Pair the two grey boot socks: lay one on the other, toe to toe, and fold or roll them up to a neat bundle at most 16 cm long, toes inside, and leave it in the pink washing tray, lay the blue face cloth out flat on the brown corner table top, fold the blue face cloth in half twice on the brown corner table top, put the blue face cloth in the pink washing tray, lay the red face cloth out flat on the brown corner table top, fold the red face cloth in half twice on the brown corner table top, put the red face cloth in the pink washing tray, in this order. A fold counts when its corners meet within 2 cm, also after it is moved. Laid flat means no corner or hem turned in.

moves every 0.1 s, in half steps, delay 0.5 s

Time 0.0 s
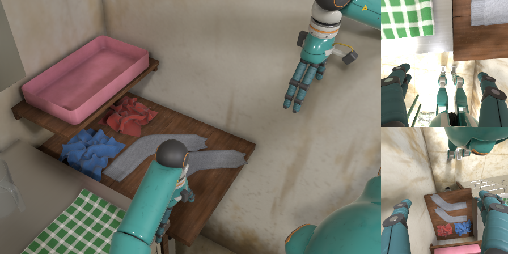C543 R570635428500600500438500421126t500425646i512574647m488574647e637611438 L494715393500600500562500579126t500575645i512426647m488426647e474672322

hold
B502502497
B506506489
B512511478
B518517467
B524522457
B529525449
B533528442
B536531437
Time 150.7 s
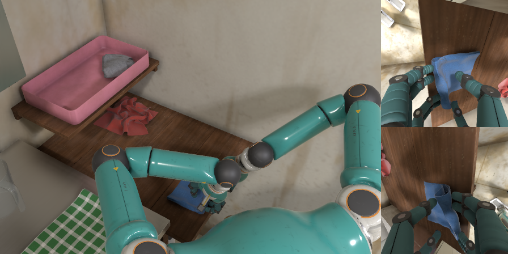C543 R527744449454584528572554456028t500477645i512521646m488522646e615656444 L516744426476592530421463549040t500529646i512472646m488472646e455682409

R471504518488550499500 L496502497e500482500
R469504519490550499500 L496500497e500482500
R471506518490550499500 L496502497e499490498
R472506520489550501500 L496502497
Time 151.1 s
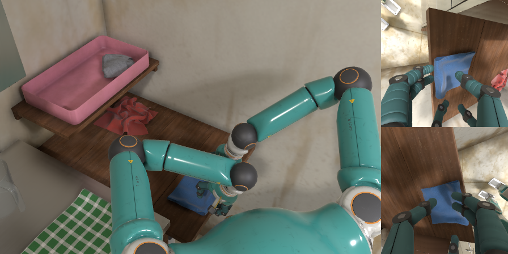C543 R526737450477595523564532431028t500477645i512521646m488522646e603642442 L519740423466589531424455546040t500529646i512472646m488472646e465676412

R472502520489550501500 L496500497
R473506517488550499500 L496504497
R471504518491550500500 L496502497
R472506520491550500500 L496502497
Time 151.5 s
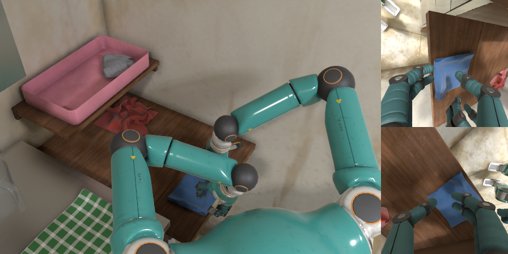C543 R520737454487597520534524409028t500477645i512521646m488522646e593643443 L518741422466589531424455546040t500529646i512472646m488472646e466671413

R472508520488550499500 L496504500
R472512520488548499500 L496506500
R472518520491548500500 L497508499
R473520517491546500500 L498508501
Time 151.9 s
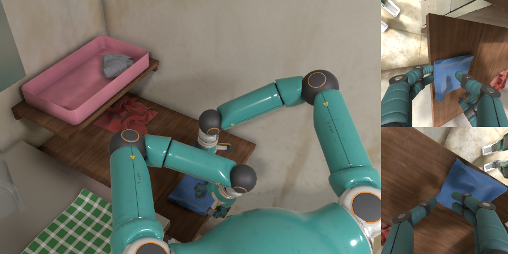C543 R513738458495599515491514401028t500477645i512521646m488522646e582648443 L518741421466589531424455547040t500529646i512472646m488472646e465671412

R476518515491542500500 L498506501
R480516513493536499500 L498506501
R485514510496528500500
R489510508496520500500 L500504500
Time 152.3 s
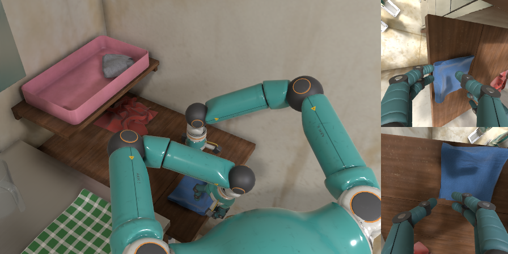C543 R508740462499600508459507409028t500477645i512521646m488522646e576652443 L517742421466589531424455547040t500529646i512472646m488472646e464672412

R494504506498510501500
hold
hold
hold
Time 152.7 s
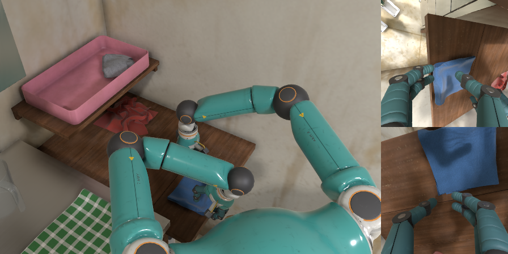C543 R503744465501600502432502427028t500477645i512521646m488522646e568658442 L516743421466589531424455547040t500529646i512472646m488472646e464673412

R500510500
R496526497500498500500
R495536496
R496534497500498500500
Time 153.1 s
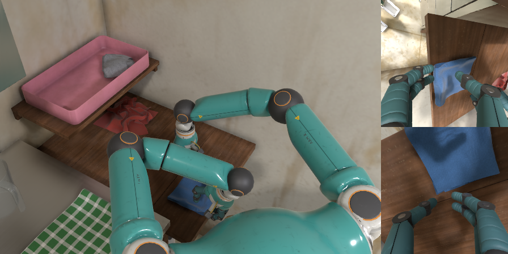C543 R501745466500600500425500433028t500477645i512521646m488522646e567660442 L516744421466589531424455547040t500529646i512472646m488472646e464673412

R500526500
R500516500
R500508500
Rt500501500
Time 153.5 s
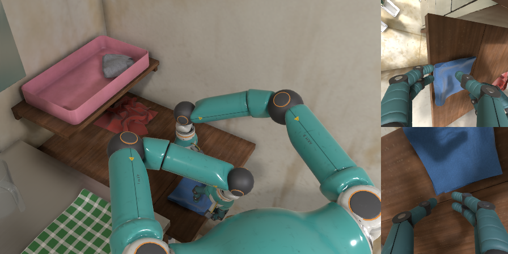C543 R501748466500600500426500433028t500477645i512521646m488522646e566662442 L516744421466589531424455547040t500529646i512472646m488472646e464673412

Ri500501501
R500504500
hold
hold
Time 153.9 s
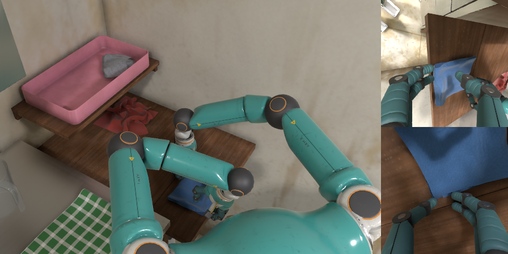C543 R501753466500600500426500432028t500477645i512521646m488522646e565666442 L516744421466589531424455547040t500529646i512472646m488472646e464673412

Rt500504500i500497501m500496500
Rt500505500i500496501
R501502502m500496500
Rt500501500i500499500m500499500
R503504501t500506498i500495499m500495499
Rt500512496i500491497m500491497
Rt500514494i500489496m500489496
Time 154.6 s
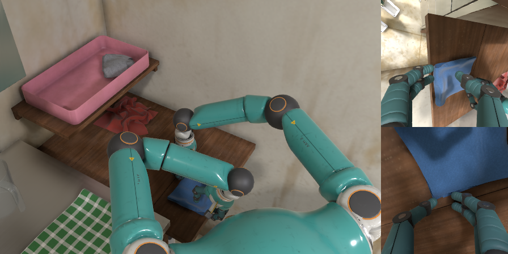C543 R501753466500600500426500432024t500479645i512520646m488520646e565666442 L516744421466589531424455547040t500529646i512472646m488472646e464673412

Rt500510496i500492497m500492497
Rt500503500i500496500m500497500
Rt500497502i500501501m500501501
Rt500496503i500502502m500503502
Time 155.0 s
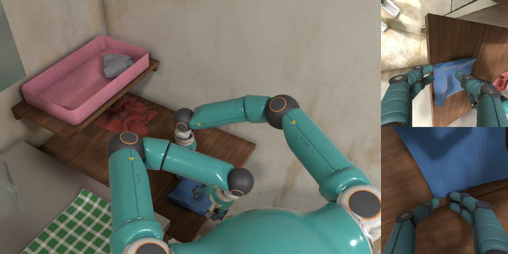C543 R501753466500600500426500432018t500482645i512518646m488517646e565666442 L516744421466589531424455547040t500529646i512472646m488472646e464673412

hold
Rt500497502m500503502
Rt500497501i500502501
Rt500498501
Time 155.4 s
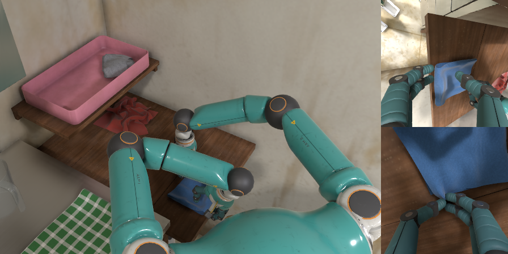C543 R501753466500600500426500432000t500494642i512509644m488508644e565666442 L516744421466589531424455547040t500529646i512472646m488472646e464673412

R501498502t500497501i500504502m500503501
R504496503t500493501i500507502m500506501
R505496504t500491501i500509501m500508501
R506494506t500492501
R506490506
R505484504t500498500m500502500
R504474503
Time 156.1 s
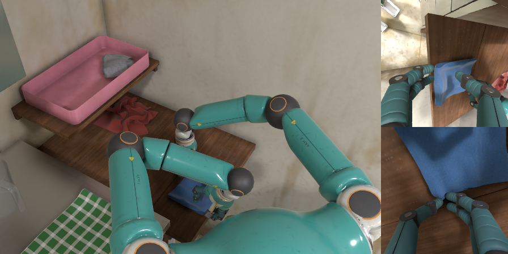C543 R501753466500600500426500432009t500487645i512513646m488513646e565665442 L516744421466589531424455547040t500529646i512472646m488472646e464673412

R501466502
R500476500
hold
hold
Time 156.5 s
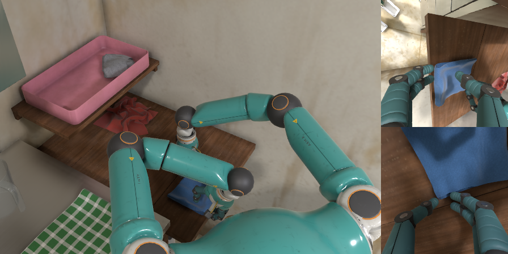C543 R502751467500600500426500432023t500479646i512519646m488519647e567664443 L516744421466589531424455547040t500529646i512472646m488472646e464673412

R500502500
R499514498502502499500
R498530496504502495500
R496534497504502495500
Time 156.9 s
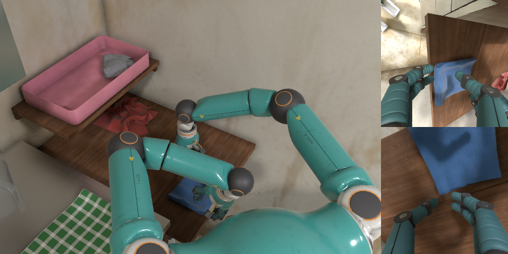C543 R503746468500600500426500432024t500479645i512520646m488520647e567661442 L516744421466589531424455547040t500529646i512472646m488472646e464673412

R497526499
R500518500
R500514500
R500508500
Ri500501501m500501500
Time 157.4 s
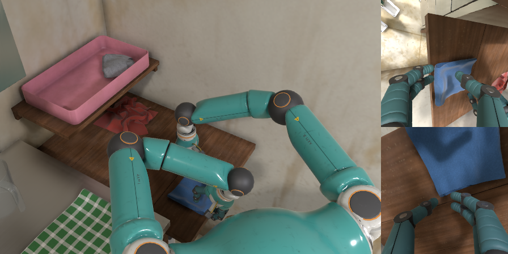C543 R502750467503600502426503433024t500479645i512520646m488520647e565664442 L516744421466589531424455547040t500529646i512472646m488472646e464673412

R505504504
R508504507i500502501
R511504508i500502501
R511502508i500502501
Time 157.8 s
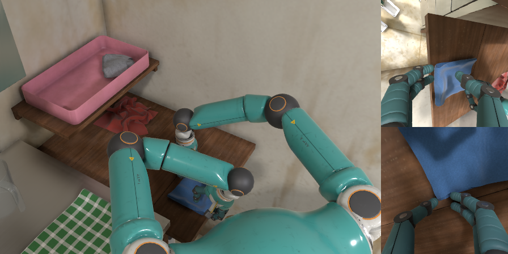C543 R502753467502600503425504433023t500479645i512519646m488519646e565665442 L516744421466589531424455547040t500529646i512472646m488472646e464673412

hold
R506504503i500501501
R504504503i500500501
R503504501
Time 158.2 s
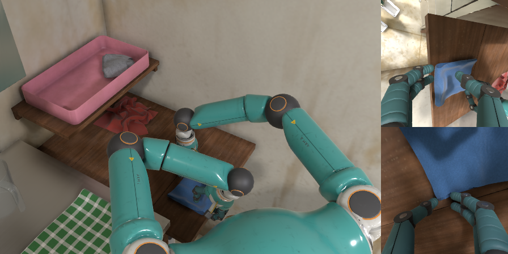C543 R503753468502600502425503433024t500479645i512520646m488520646e565665442 L516744421466589531424455547040t500529646i512472646m488472646e464673412

R503502501t500496500i500503501m500504500
R503482501502498499500t500491500i500510501m500509500
R505460497502494499500i500511501
R511462492505478502500i500507500
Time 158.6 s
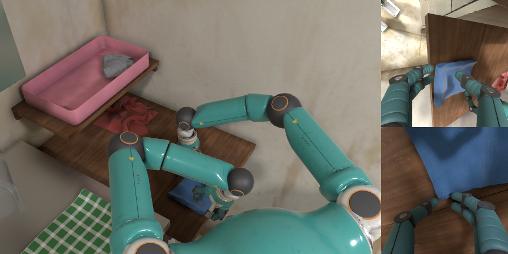C543 R504753469502600502425503433025t500479645i512521646m488520646e566665442 L516744421466589531424455547040t500529646i512472646m488472646e464673412

R521480484511462503500i500502499 L501500502
R526490481513454502500i500499499
R526490481513452502500 L501502502
R525490480513452502500 L499502503
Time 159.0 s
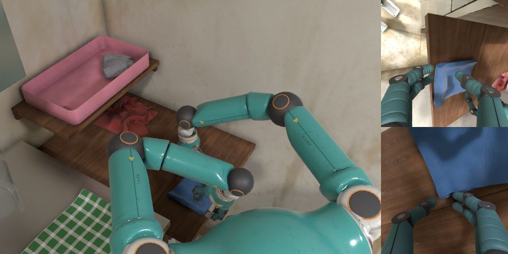C543 R505749468503600503427504432038t500472646i512528648m488526646e567662443 L516744421466589531424455547040t500529646i512472646m488472646e464673412

R525490480513452502500
R526492481513454502500 L501500502
R526494481513454502500
R526494481513452502500 L502502504
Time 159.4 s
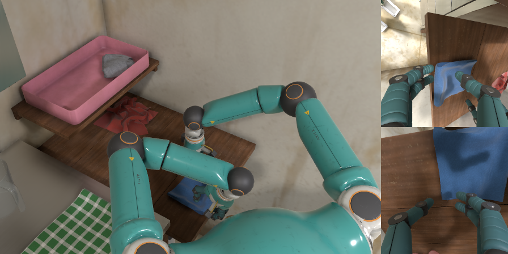C543 R509745465499599511448509415042t500470645i512530647m488529646e574656444 L516744422466589531424455547040t500529646i512472646m488472646e464673412

R526496481511452503500
R526500481511454503500e540486499 L502502504
R526502481513454502500e538488498 L502502504
R525504482513452502500e538492498 L501502506
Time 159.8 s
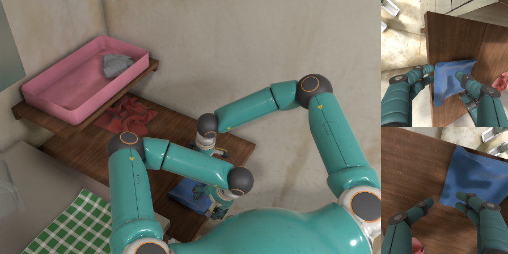C543 R515743460491597520486519403042t500470645i512530647m488529646e585649444 L516744422466589531424455547040t500529646i512472646m488472646e464673412

R525506482514452504500e542496498 L501502506
R526508481514454504500e542500498 L502502508
R527510483511454503500e544500497 L504504507
R525510484511454503500 L503504505
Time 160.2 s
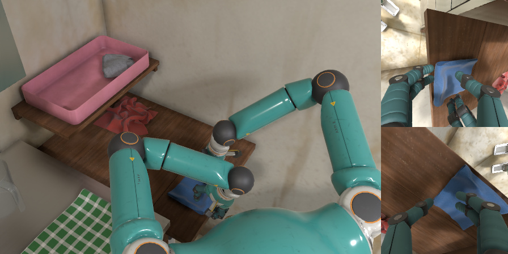C543 R520743456480595524521528406042t500470645i512530647m488529646e594646444 L517745423466589531424455547040t500529646i512472646m488472646e464674412

R524508485513456502500 L501502506
R521508484510462501500 L500504504
R517506486508468502500 L502502504
R513504491507474501500e520496496 L502502504
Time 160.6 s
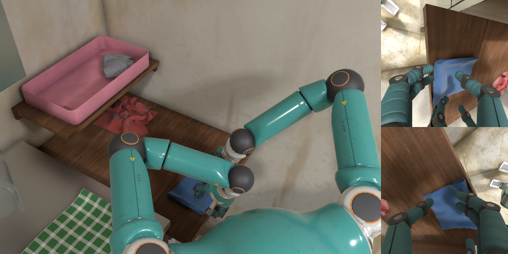C543 R525744452470592525549537421042t500470645i512530647m488529646e601646444 L517745424466589531424455547040t500529646i512472646m488472646e464674412

R511504494504480500500e512494496
R505502497503488501500e505496497 L499500503
hold
L500500500
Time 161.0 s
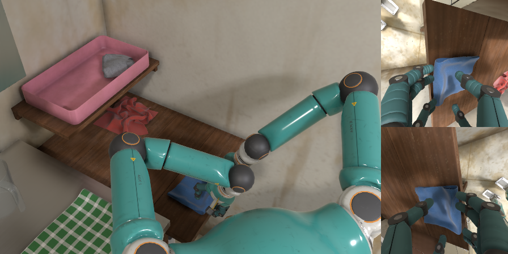C543 R530746449462590522570543443042t500470645i512530647m488529646e610647443 L517746426466589531424455547040t500529646i512472646m488472646e465674413

hold
R500500500500502500500t500503500i500497500m500497500
R495498503497512499500t500512500i500488500m500489500
R486496508493524499500i500488500m500488500
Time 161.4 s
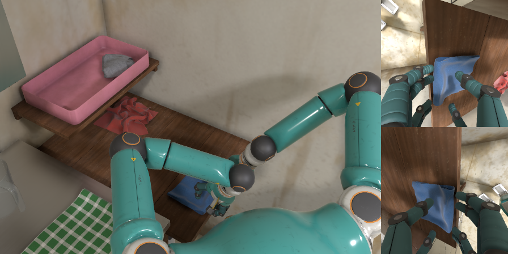C543 R532746448458589519576546454042t500470645i512530647m488529646e613646442 L518746426466589531424455547040t500529646i512472646m488472646e465674413

R480494513487538498500t500502500i500499500m500499500
R475492518485548497500t500506498i500495499m500495499e460496506
R471492518486550499500t500501500i500499500m500499500e453496505
R471492518487550498500t500508498i500493499m500493499e454496504
R471490518485552497500t500511496i500491497m500491497
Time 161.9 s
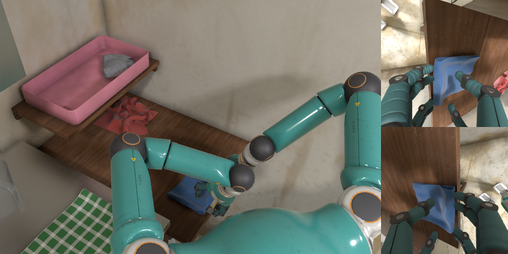C543 R531746448460589521573545449031t500476646i512524647m488524647e612647442 L518746426466589531424455547040t500529646i512472646m488472646e465674413

R471490518485552497500t500501500i500498500m500499500
R473496517485552497500t500500501i500499500m500499500
R472496520485552497500t500494503i500502502m500503502
R472498520485552497500t500501500i500499500m500499500e455508501
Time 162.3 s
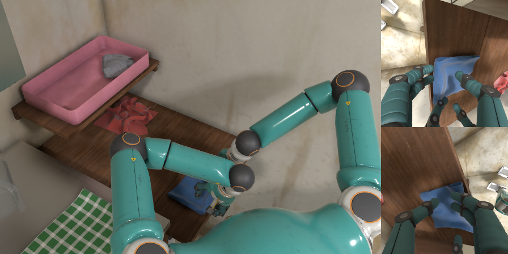C543 R526745452469592523550537422020t500482645i512519646m488519646e605646444 L518746426466589531424455547040t500529646i512472646m488472646e465674413

R472502520487552498500t500498501i500501501m500501501e454508500
R472504520487552498500e454514500
R471506518485552497500e459518499
R471510518485550497500e457526500
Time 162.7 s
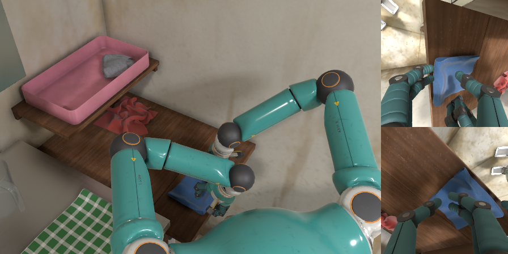C543 R520743456481596522515525405012t500486644i512515646m488515646e595647444 L518746426466589531424455547040t500529646i512472646m488472646e465674413

R472510520486550499500e459526499
R472508520486550499500
R474508519487548498500
R477508517487542498500
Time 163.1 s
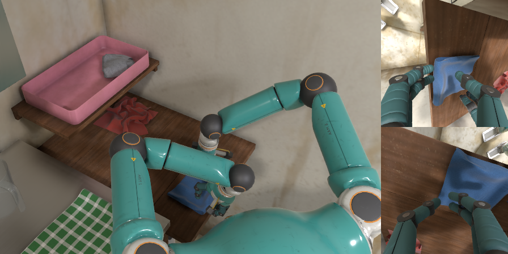C543 R513744461492598516471513405015t500484645i512516647m488516647e583651444 L518746426466589531424455547040t500529646i512472646m488472646e465674413

R481508515489536497500
R486508512492530498500
R489504508496522500500
R494502506498512501500
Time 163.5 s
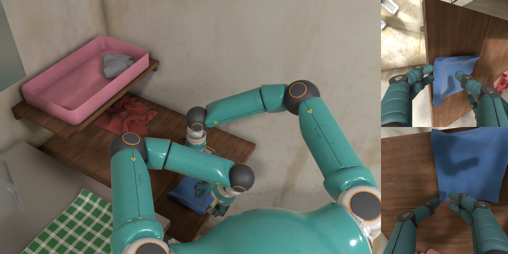C543 R508745465497600508442505419016t500483645i512516647m488516647e576655444 L518746426466589531424455547040t500529646i512472646m488472646e465674413

hold
R500500500500500500500
R500500500
R500502500
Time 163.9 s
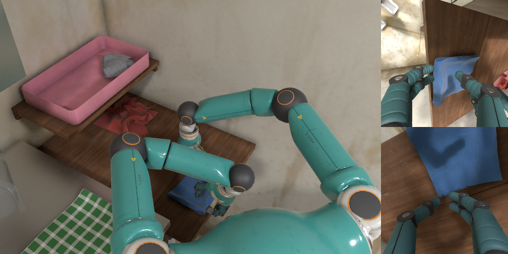C543 R504747468500600500421500438016t500483645i512516647m488516647e568661443 L518746426466589531424455547040t500529646i512472646m488472646e465674413

R497514499
R496526497499498498500
R498526496
R499520498
R500512500
hold
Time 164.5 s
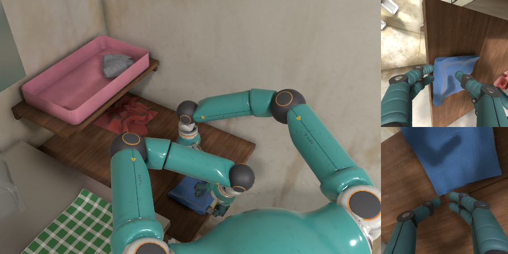C543 R503748468500600500420500440016t500483645i512516647m488516647e568662443 L518746426466589531424455547040t500529646i512472646m488472646e465674413

hold
R503500501t500503500i500496500m500497500
R505500504t500505500i500495500m500495500
R506500506i500495500m500495500
